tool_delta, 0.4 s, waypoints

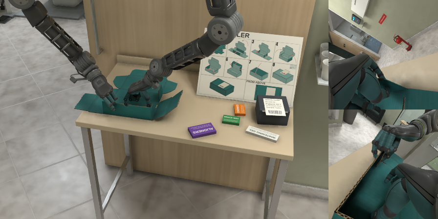R -123 992 1385, 1 100 0, -97 1 23, 53, tips 16 1 124, 15 95 123, 6 43 74, -10 41 66. L -227 969 1347, 43 90 -3, -42 23 88, 6, tips 17 -32 121, 18 -61 121, 6 -45 63, -10 -43 55. Base. Camera 1807, -1 59 81, 100 1 0

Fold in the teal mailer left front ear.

R502494513499500500485t500507501i500490502m500500500r500500500 L498494502496497487499t501499500i500500500m500500500r500500500 B500500500
